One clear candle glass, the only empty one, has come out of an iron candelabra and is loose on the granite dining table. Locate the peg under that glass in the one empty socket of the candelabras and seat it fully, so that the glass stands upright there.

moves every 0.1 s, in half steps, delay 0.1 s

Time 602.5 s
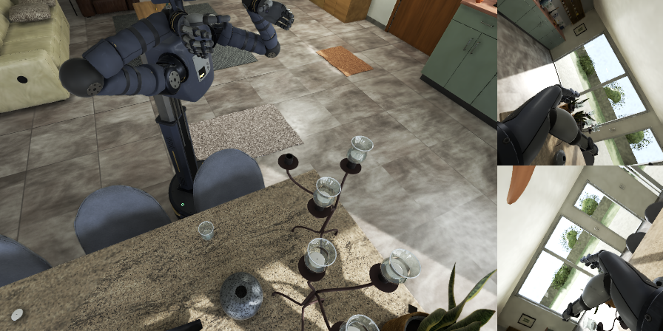C551 R480570413594484468468500405096t515488623i521606624m504606625r487607622l472604602e395593394 L525595502492487401402484510096t515512623i521394624m504394625r487393622l472396602e531666582

hold
R505502493503498497500
R514506482507498496500e493506498
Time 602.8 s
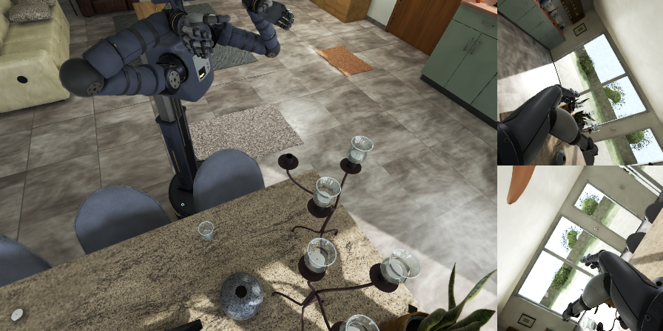C551 R481570413594484469469501405096t515488623i521606624m504606625r487607622l472604602e395594393 L524595502492487401402484510096t515512623i521394624m504394625r487393622l472396602e531666582

R525514468515496492500e496514493
R533520455521494487500
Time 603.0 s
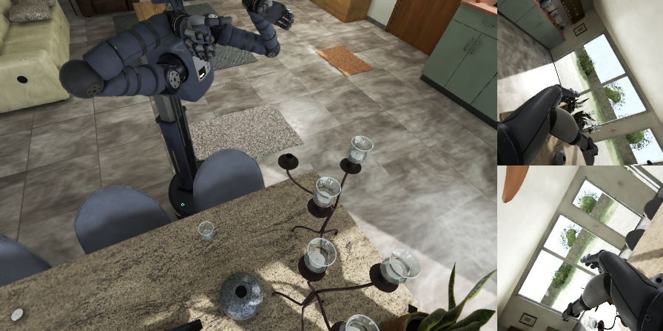C551 R483571409594483469470507405096t515488623i521606624m504606625r487607622l472604602e394595393 L524595502492487401402484510096t515512623i521394624m504394625r487393622l472396602e531667582

R542532439527492482500
R551540425534490478500
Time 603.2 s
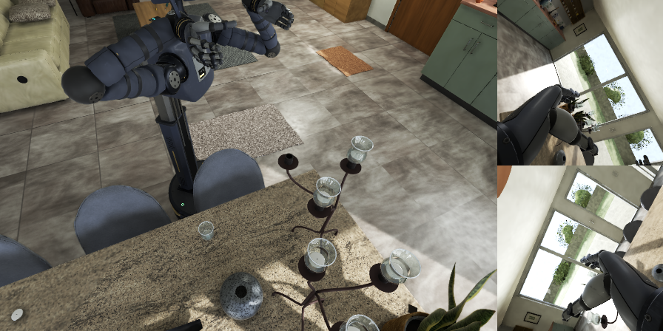C551 R486573405593481470472514405096t515488623i521606624m504606625r487607622l472604602e395597391 L524595503492487401402484510096t515512623i521394624m504394625r487393622l472396602e531666582

R553550421538490474500
R549556425543492473500
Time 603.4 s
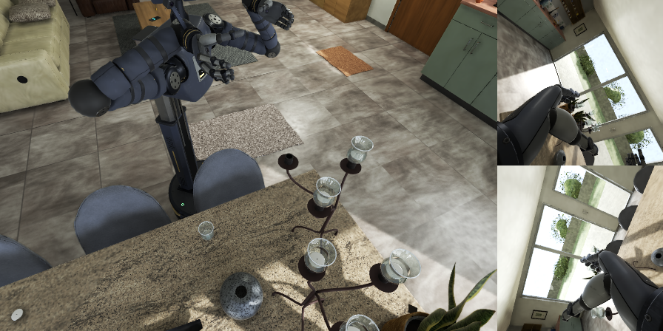C551 R492578396593476471478530407096t515488623i521606624m504606625r487607622l472604602e397604387 L525595502492487401402484510096t515512623i521394624m504394625r487393622l472396602e531666582

R538560434543498473500
R529562445543502473500
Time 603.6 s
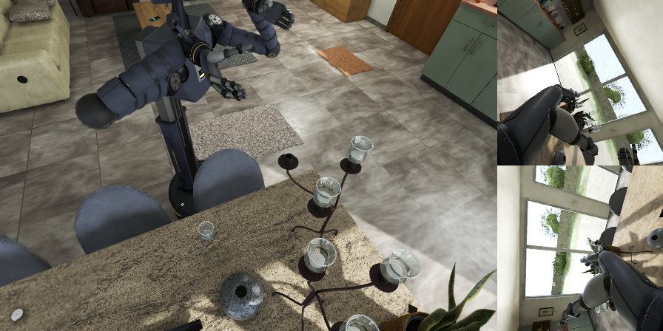C551 R498586386590470467485550415096t515488623i521606624m504606625r487607622l472604602e400614383 L525595502492487401402484510096t515512623i521394624m504394625r487393622l472396602e531666582

R521566455543506473500
R514568461541508474500
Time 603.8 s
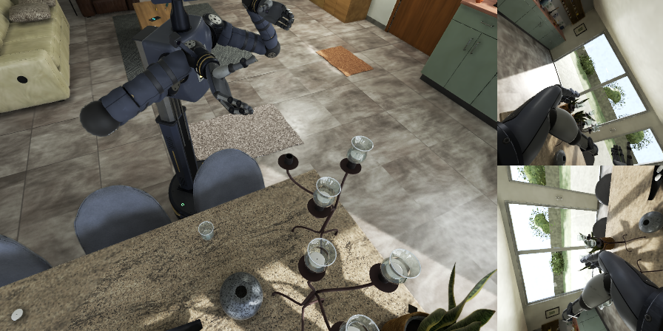C551 R500591382587467463489561422096t515488623i521606624m504606625r487607622l472604602e401616382 L525595502492487401402484510096t515512623i521394624m504394625r487393622l472396602e531666582

R508570466543512476500
R502570472543514476500
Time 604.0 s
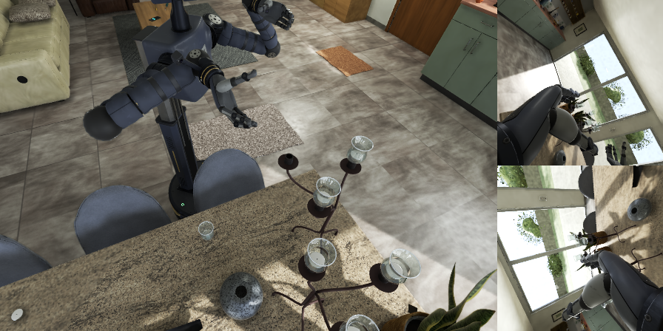C551 R501601377581466452494576436096t515488623i521606624m504606625r487607622l472604602e402621381 L525595502492487401402484510096t515512623i521394624m504394625r487393622l472396602e531666582

R497572476541516477500
R494574478541516477500
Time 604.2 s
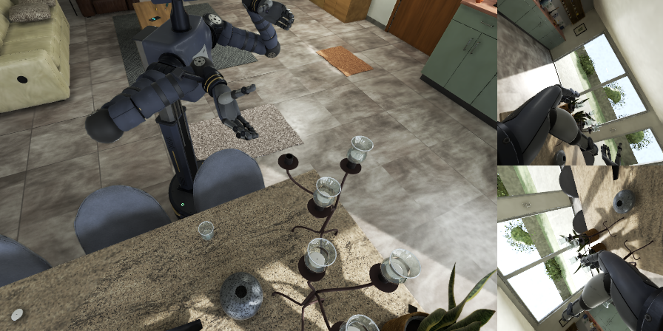C551 R501607374576466444497584445096t515488623i521606624m504606625r487607622l472604602e402622380 L525595502492487401402484510096t515512623i521394624m504394625r487393622l472396602e531666582

R491574481541518477500
R488574484541520477500
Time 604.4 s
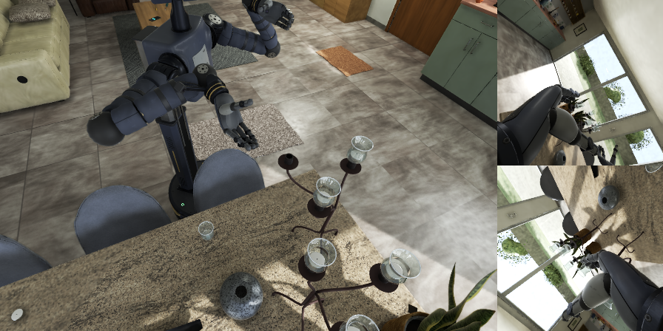C551 R499617371567470432503593462096t515488623i521606624m504606625r487607622l472604602e402625380 L525595502492487401402484510096t515512623i521394624m504394625r487393622l472396602e531666582

R487574485540520476500
R484576488540520476500
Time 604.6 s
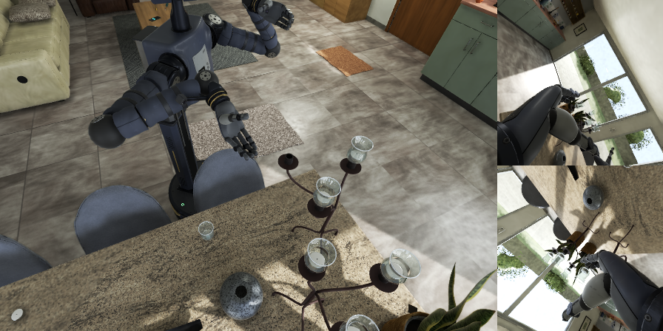C551 R498623369561474425507596473096t515488623i521606624m504606625r487607622l472604602e402626380 L525595502492487401402484510096t515512623i521394624m504394625r487393622l472396602e531666582

R481576487540520476500
R479574489540522476500
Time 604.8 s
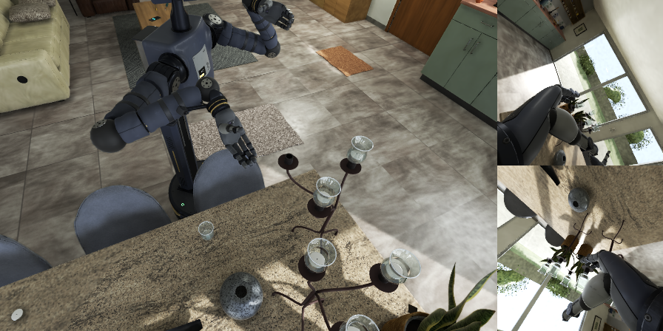C551 R495634367551482416517598489096t515488623i521606624m504606625r487607622l472604602e401633379 L525595502492487401402484510096t515512623i521394624m504394625r487393622l472396602e531666582

R478576490540522478500
R476576491540522478500e481558506
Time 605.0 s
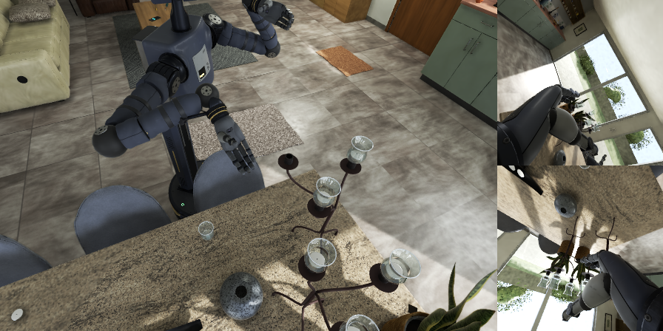C551 R493640366544488411524597499096t515488623i521606624m504606625r487607622l472604602e401636379 L525595502492487401402484510096t515512623i521394624m504394625r487393622l472396602e531666582

R475574493538524477500e480562510
R472574493538524477500e474568515
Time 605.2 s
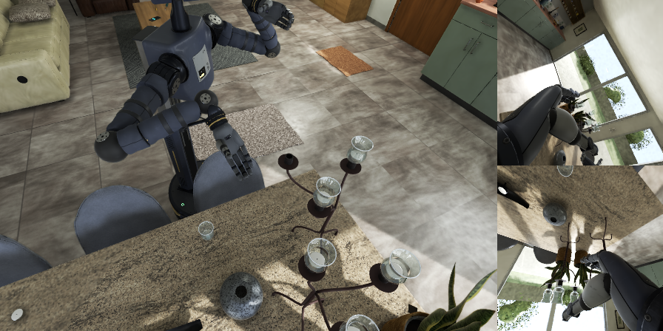C551 R489652365533501406535593513096t515488623i521606624m504606625r487607622l472604602e398646381 L525595502492487401402484510096t515512623i521394624m504394625r487393622l472396602e531666582

R472574493538524477500e475580523
R471576494538524477500e476584530
